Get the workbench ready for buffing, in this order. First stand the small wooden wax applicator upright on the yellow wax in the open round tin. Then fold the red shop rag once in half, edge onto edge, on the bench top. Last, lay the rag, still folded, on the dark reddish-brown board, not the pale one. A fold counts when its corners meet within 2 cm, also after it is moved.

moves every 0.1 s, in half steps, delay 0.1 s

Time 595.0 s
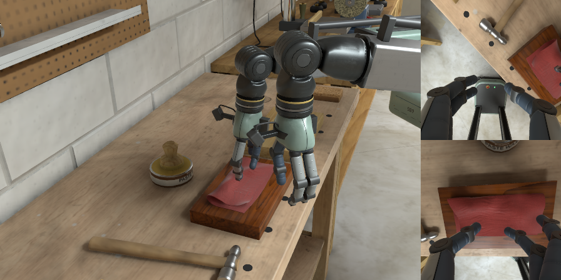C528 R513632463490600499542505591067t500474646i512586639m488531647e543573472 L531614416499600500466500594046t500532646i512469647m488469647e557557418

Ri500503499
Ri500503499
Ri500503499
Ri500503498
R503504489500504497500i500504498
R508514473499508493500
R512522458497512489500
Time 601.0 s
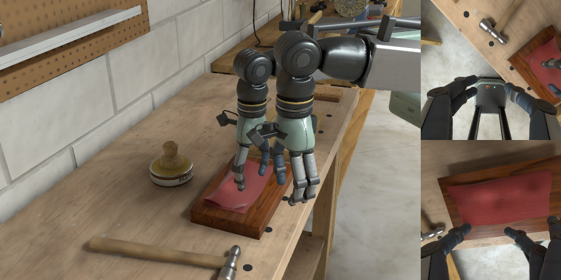C528 R518629457496600496553506585090t500457645i512596634m488531646e544570469 L531614416499600500466500594046t500532646i512469647m488469647e557557418

hold
hold
hold
R507482513499502501500t500482501i500469512m500531500
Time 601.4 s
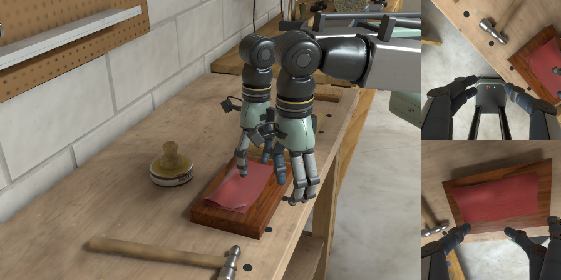C528 R518626459495600494553508584090t500457645i512596634m488531646e545568472 L531614416499600500466500594046t500532646i512469647m488469647e557557418

R511462529497502503500t500469500i500478512m500542500
R519438549494504506500t500473501
R522422564493506504500m500520498
R526416577491508505500t500495499m500507498
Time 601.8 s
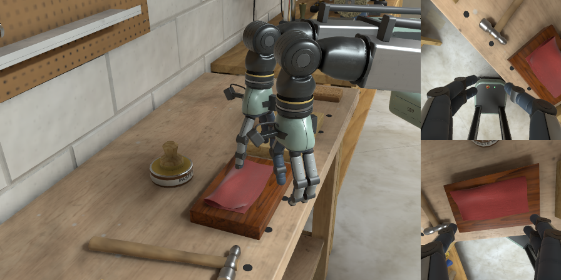C528 R521617466492599491555512583126t500428646i512574646m488571647e549561479 L531614416499600500466500594046t500532646i512469647m488469647e557557418

R527420587491508505500t500497499m500503499
R527432598491508505500m500502500
R527444607491508505500
R527454612491508505500
